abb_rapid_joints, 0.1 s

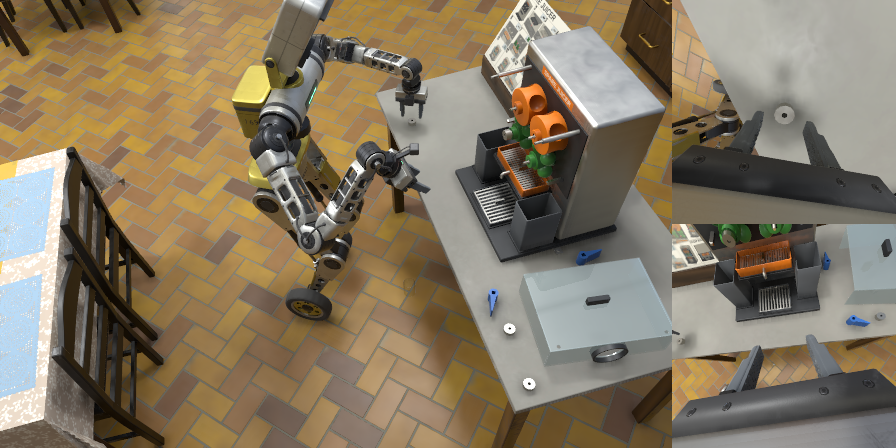R joints 47 42 -14 118 66 -100 9, 480 -214 336, 54 36 -76, 56 -83 0, 60. L joints 4 53 -12 112 53 -98 114, 346 348 55, -1 0 -100, 100 -2 -1, 56. Torso joints 406. Base. Camera 669 -1230 1538, -25 55 -80, 96 26 -12
T_ROB_R: MoveAbsJ [46.6,41.6,-14.1,118.3,65.6,-100.5,8.9], vmax, fine, tool0;
T_ROB_R: g_MoveTo 60.1;
T_ROB_L: MoveAbsJ [3.6,52.8,-12.5,112.5,53.1,-97.7,114.5], vmax, fine, tool0;
T_ROB_L: g_MoveTo 56.1;
Set_torso [406.2];
Set_base [0.0,0.0,0.0];

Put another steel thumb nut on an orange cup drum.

T_ROB_L: MoveAbsJ [3.3,52.3,-13.1,111.7,52.1,-96.6,113.9], vmax, fine, tool0;
